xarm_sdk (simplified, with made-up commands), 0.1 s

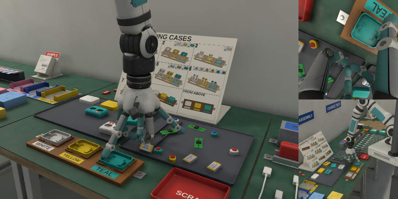R 482 93 35, 0 0 -100, 9 100 0, 9, tips 0 -13 132, 109 -35 133, 7 10 132, -8 10 133, -113 -37 129. Base. Camera 136 -395 370, 57 74 -35, 79 -61 2
arm.set_servo_cartesian([482.0, 92.9, 35.3, -179.8, -0.1, 174.6])
arm.set_gripper_position(50)
arm.move_thumb(0.0, -12.7, 132.5)
arm.move_index(108.6, -35.3, 133.0)
arm.move_middle(7.5, 9.9, 132.4)
arm.move_ring(-8.0, 10.0, 132.8)
arm.move_little(-112.7, -36.8, 129.3)
base.move(0.0, 0.0, 0.0)

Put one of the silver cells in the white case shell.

arm.set_servo_cartesian([486.3, 85.9, 39.9, -179.8, -0.2, 164.3])
arm.set_gripper_position(145)
arm.move_thumb(0.0, -22.4, 132.5)
arm.move_index(112.6, -36.8, 128.8)
arm.move_middle(13.1, 18.0, 132.4)
arm.move_ring(-13.0, 18.1, 132.8)
arm.move_little(-113.1, -36.2, 129.3)
base.move(0.1, 0.1, 0.0)
